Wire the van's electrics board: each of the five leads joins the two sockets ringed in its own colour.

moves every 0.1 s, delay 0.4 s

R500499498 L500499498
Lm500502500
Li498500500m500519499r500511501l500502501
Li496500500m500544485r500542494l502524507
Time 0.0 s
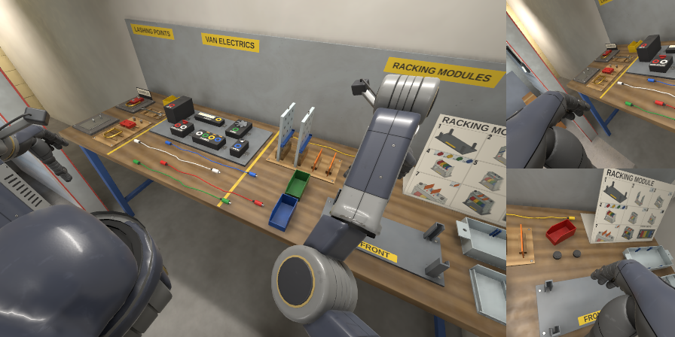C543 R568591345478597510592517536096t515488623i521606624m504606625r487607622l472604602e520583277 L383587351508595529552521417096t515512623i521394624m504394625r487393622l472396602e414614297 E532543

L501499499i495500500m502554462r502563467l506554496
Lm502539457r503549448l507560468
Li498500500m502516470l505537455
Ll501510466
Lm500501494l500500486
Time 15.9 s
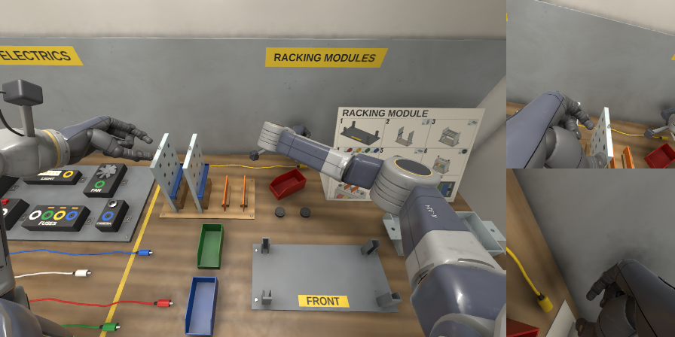C549 R545635386568573500500500600016t515525624i515568625m506544574r490540567l479539560e570586310 L444578332572566522531498405021t515479624i515428625m506456574r490460566l479461560e391610259 E500549

R500519499
R500515499500500500500
R501512499
R500508499
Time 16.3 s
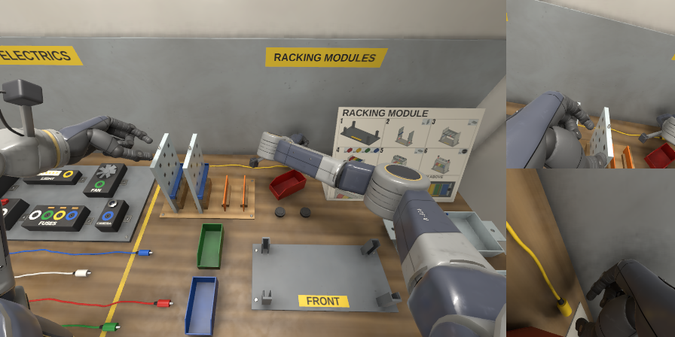C549 R545646386568573499502500600016t515525624i515568625m506544574r490540567l479539560e568590309 L444578332572566522531498405021t515479624i515428625m506456574r490460566l479461560e391610259 E500549

R501505499
hold
Rt501500501
hold
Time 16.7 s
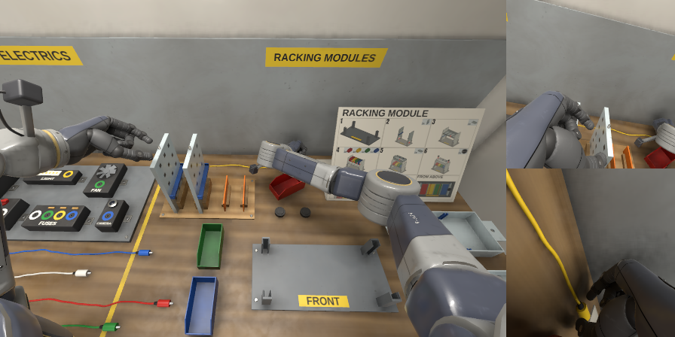C549 R545652386568573499502500600016t515525624i515568625m506544574r490540567l479539560e566592309 L444578332572566522531498405021t515479624i515428625m506456574r490460566l479461560e391610259 E500549

hold
Rt501505500i500497500
Rt501506500
Rt502507500i501496501
Rt502506500i501495500
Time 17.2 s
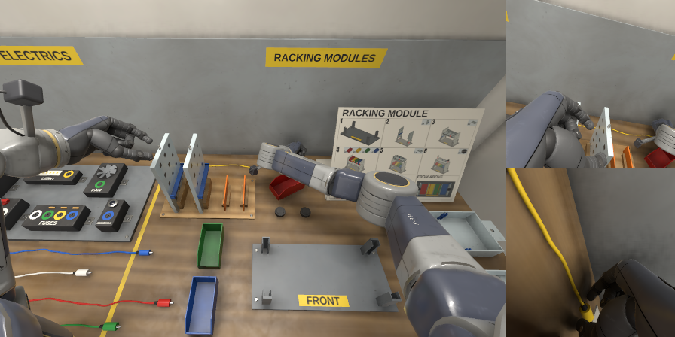C549 R545652386568573499502500600016t514525625i515568625m506544574r490540567l479539560e565592309 L444578332572566522531498405021t515479624i515428625m506456574r490460566l479461560e392610260 E500549

Rt502506500i501494500
Rt501506500i501492500
Rt501506500
Rt501506499i502490499
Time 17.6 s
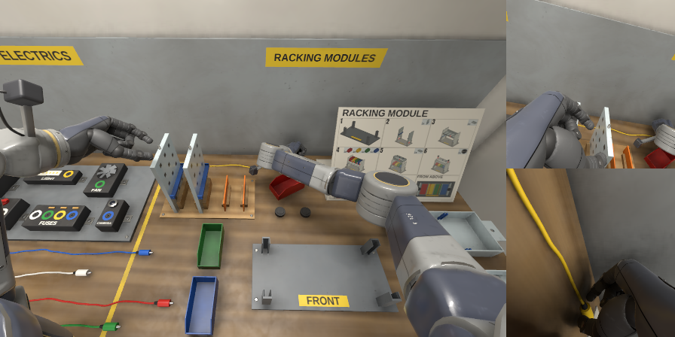C549 R545652387568573499502500600010t514531625i515567626m506544574r490540567l479539560e566592309 L444578332572566522531498405021t515479624i515428625m506456574r490460566l479461560e392610260 E500549

Ri502491498r500500499
Rt502510496i503485495m500500498r500500498l500501498
Rt502516494i504479492m500500497r500500497l500500497
Rt502518493i504478492m500500497r500500497
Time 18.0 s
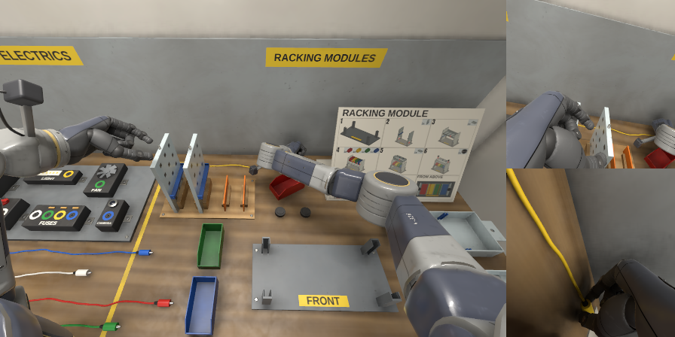C549 R545652387568573499502499600003t514536625i515564627m506544574r490540567l479539560e566592309 L444578332572566522531498405021t515479624i515428625m506456574r490460566l479461560e392610260 E500549

R501502497m500500497r500500497l501500497
R501499496m500500497r500500497
R501493496500500501500m500500497r500500497l501501498
R501483496501500502500m500500497r500500497l500500498
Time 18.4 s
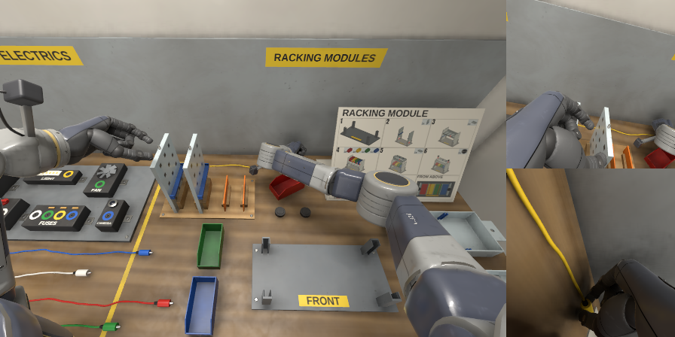C549 R545652387568573500502499600001t515537624i515562626m506544572r490540564l479539557e566592309 L444578332572566522531498405021t515479624i515428625m506456574r490460566l479461560e392610260 E500549

R501472495502499502500t501512496i502484495m500500497l500500498
R501462493504497503500t501508498i501489497m500500497r500501497l500500498e522485500
R502454493505496505500m500500497l500501498e527482499
R502449493507495507500t501510497i501488497e529483496
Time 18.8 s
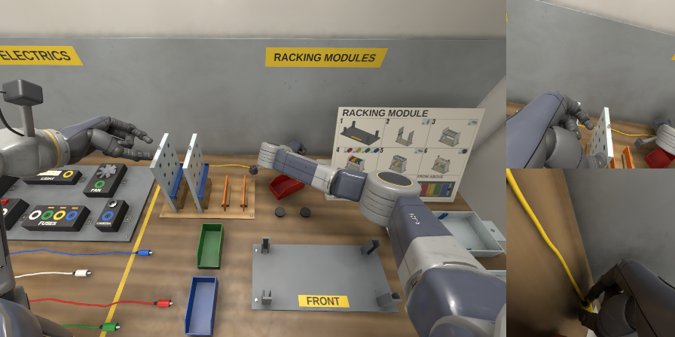C549 R544649385567574500502499600001t515537624i516562626m506544568r490540560l479540554e568591309 L444578332572566522531498405021t515479624i515428625m506456574r490460566l479461560e391610259 E500549

R501446493508494508500t502513496i502487496m500501498r499501499l500501499e529485493
R500445493509494508500t502515495i502486495l500501499e525485493
R499445493509494508500t502516494i502484494r500501499e522485493
R497446493509494508500t502518494i502483494r500501499e518485494
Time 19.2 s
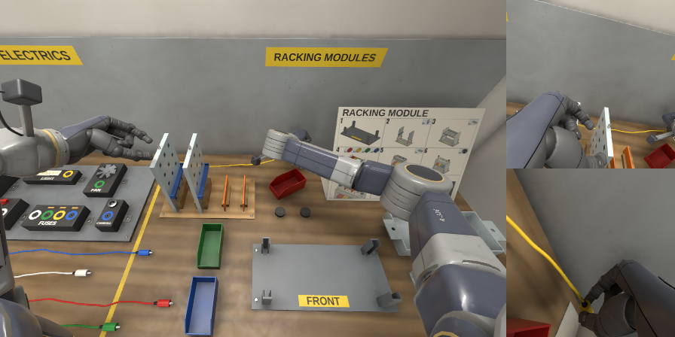C549 R544633384563578508497493600002t515535625i516561626m506544565r490541558l479540552e576586308 L444578332572566522531498405021t515479624i515428625m506456574r490460566l479461560e391610260 E500549

R494446493509494509500t502519493i503481493e515485495
R493446493509493509500t502517494i503483494r500501499e511486496
R492447494509493508500t501511497i502489497m500500499l500501500e511485496
R489448494509494508500t501509497i501490497
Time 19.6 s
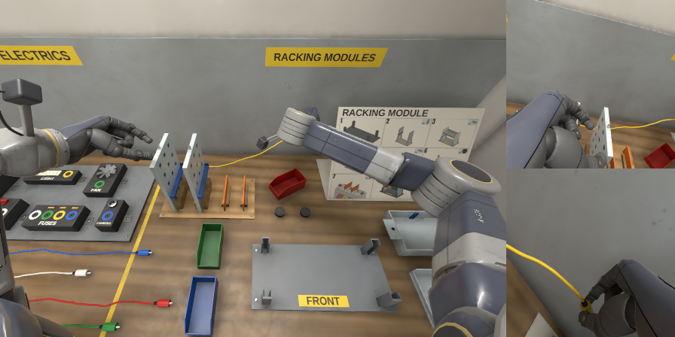C549 R543609382551582524489478597002t515536625i515561626m506545563r490542557l478541551e588580305 L444578332572566522531498405021t515479624i515428625m506456574r490460566l479461560e391610260 E500549

R486449494509494508500t501510497
R481451494509493509500m500500501
R478452494509493509500r500500501l501499501e495487505
R476453493509494508500e494484506
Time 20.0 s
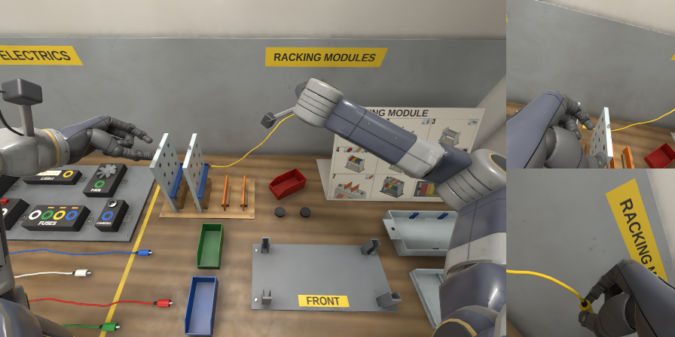C549 R538583380536583542483461591003t515536625i515561626m506545563r490543556l478542551e594572303 L444578332572566522531498405021t515479624i515428625m506456574r490460566l479461560e391610260 E500549

R476453493510494508500
R475453492510493509500
R475454491509493509500
R476455490509494508500e487486507
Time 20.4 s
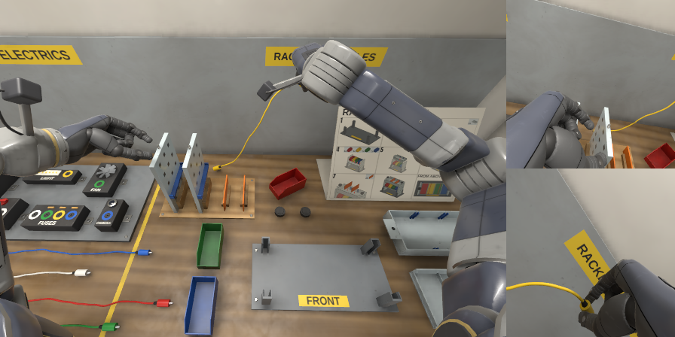C549 R528562378520580556480447583003t515535625i515561626m507545563r490543557l478541551e592566305 L444577332572566522531498405021t515479624i515428625m506456574r490460566l479461560e391609260 E500549

R476456487510494508500e488485506
R476458482510493509500t502511497i502489497e488487505
R477460476509493509500t502513496i502488496e489491505
R478465470509493508500t502515495i502486496r500500499l500501499e490491504
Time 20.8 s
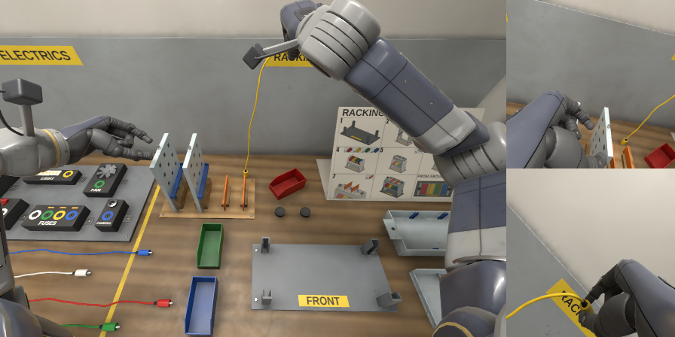C549 R517542375505573568480434572003t515535625i515561626m507545563r490543557l478541552e587561308 L444578332572566522531498405021t515479624i515428625m506456574r490460566l479461560e391610260 E500549

R479470464510494508500t502513496i502488496m500500499
R480475459510494509500t502510497i502490497
R482481455509493509500
R484488452509493508500i501490497m500500501l500499501e493499503
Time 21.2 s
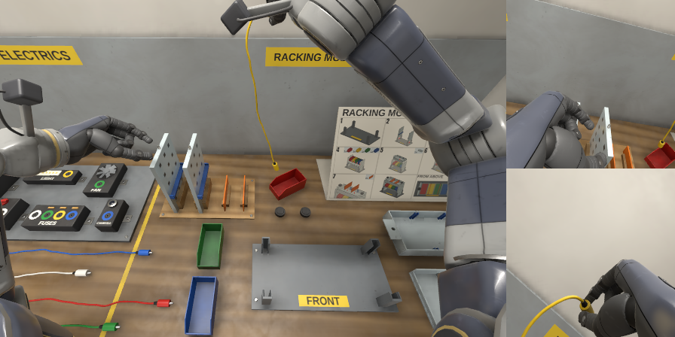C549 R507526368490564576482424562003t515536625i515561626m507545563r490543557l478541552e584557310 L444578332572566522531498405021t515479624i515428625m506456574r490460566l479461560e391610260 E500549

R487492450509494508500e492497503
R489495453508494508500e490497503
R491497460507495507500t502512496i502489497
R494498471505497504500t502514495i502487496l501501500
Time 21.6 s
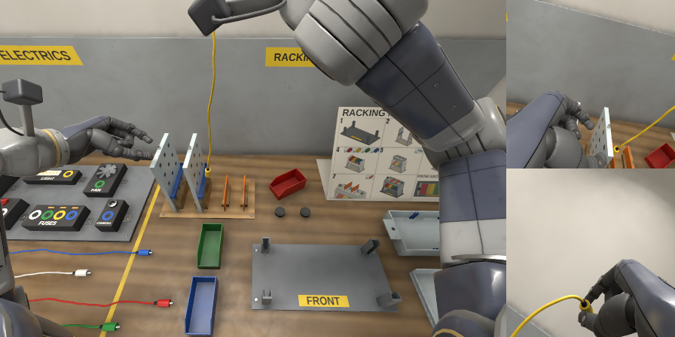C549 R497515347473548583488412547003t515535625i516561626m507545563r490543556l478542551e578555312 L444578332572566522531498405021t515479624i515428625m506456574r490460566l479461560e391610260 E500549

R496498482503498502500t502512496i502489497m500500499
R499499491t501510497i501490497
R501500496500499501500
Rm500500501
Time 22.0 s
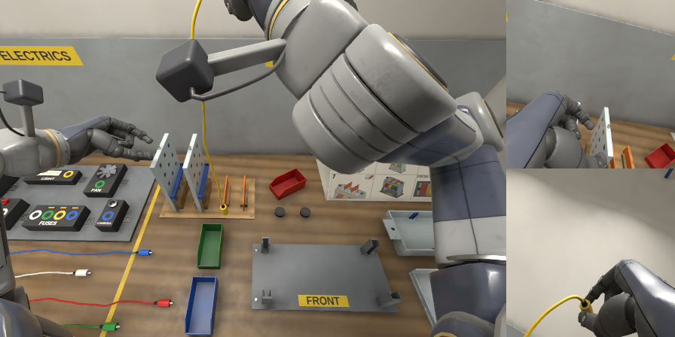C549 R492514332464537586493407537003t515536625i516561626m507545563r490543556l478541552e575554313 L444578332572566522531498405021t515479624i515428625m506456574r490460566l479461560e391610260 E500549

R501500499500500500500l500499500
hold
R501499499
hold
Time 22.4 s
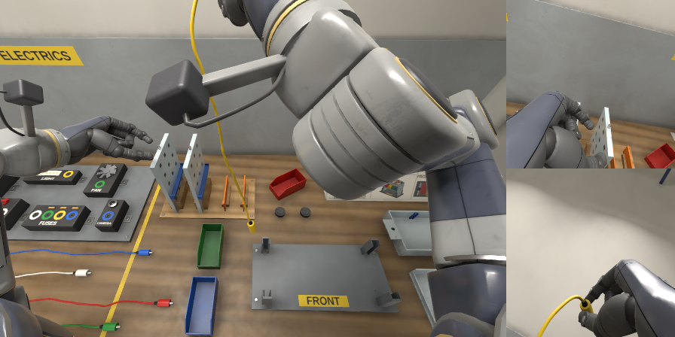C549 R491514328461535585494407535003t515536625i515561626m507545563r490543556l478542551e573554314 L444578332572566522531498405021t515479624i515428625m506456574r490460566l479461560e391610260 E500549

B499502500
B498507500
B496514500
B493521499
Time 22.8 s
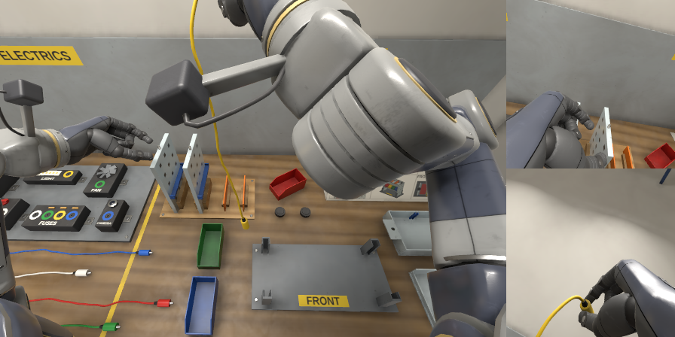C549 R491514329462535586494407535003t515536625i515561626m507545563r490543556l478541551e573553314 L444578332572566522531498405021t515479624i515428625m506456574r490460566l479461560e392610260 E500549

B491528499
B489535499
B487540499
B485545499
